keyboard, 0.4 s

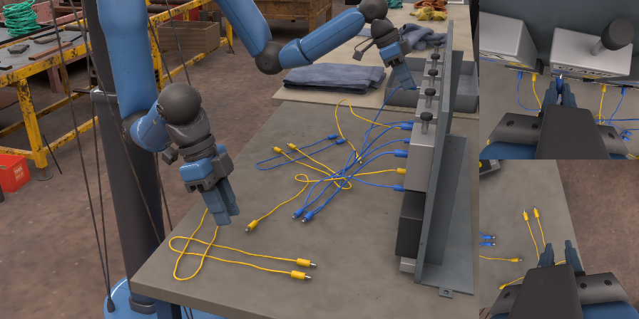R -43 509 767, 33 93 -17, -45 -1 -89, 24. L 445 447 1288, 45 87 -19, -38 0 -93, 13. Base. Camera 681, -2 46 89, 100 4 0

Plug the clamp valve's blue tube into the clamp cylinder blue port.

L> d12 s5 x13
